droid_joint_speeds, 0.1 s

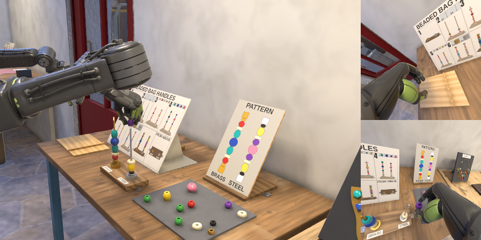R joints 113 39 -103 123 66 -91 131, 474 -134 235, 20 22 -95, 75 -67 0, 8, tips 15 31 124, 16 64 125, 7 45 64, -10 43 57, -22 42 51. L joints 103 67 -97 108 66 -70 55, 522 332 207, 1 0 -100, -99 -17 -1, 25, tips 15 -27 125, 23 -67 125, 6 -66 126, -10 -40 66, -21 -39 60. Torso joints 378. Base. Camera -145 -1018 547, 66 70 -27, 73 -69 2

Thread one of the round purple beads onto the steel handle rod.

[0.00, -0.06, 0.02, -0.04, 0.02, -0.02, 0.01, 1.00, 0.000, 0.000, 0.000, 0.000, 0.000, 0.000, 0.000, 0.000, 0.000, 0.000, 0.000, 0.000, 0.000, 0.000, 0.000, 0.00, 0.00, 0.00, 0.01, 0.00, 0.00, 0.00, 0.74, 0.000, 0.000, 0.000, 0.000, 0.000, 0.000, 0.000, 0.000, 0.000, 0.000, 0.000, 0.000, 0.000, 0.000, 0.000, 0.000, 0.000, 0.000, 0.00]
